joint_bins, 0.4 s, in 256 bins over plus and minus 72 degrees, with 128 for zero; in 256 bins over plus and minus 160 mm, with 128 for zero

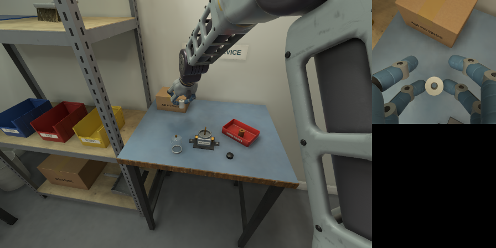R joints -27 30 96 1 18 89, 951 332 151, 52 27 -81, 46 -89 -1, 39, tips 19 -28 147, 18 27 147, -18 18 146, -18 -18 146. Torso joints 320. Camera 324 204 505, 78 13 -61, 16 -99 0

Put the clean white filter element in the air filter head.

134 112 155 128 117 128 81 128 128 128 128 128 128 128 128 128 128 128 128 128
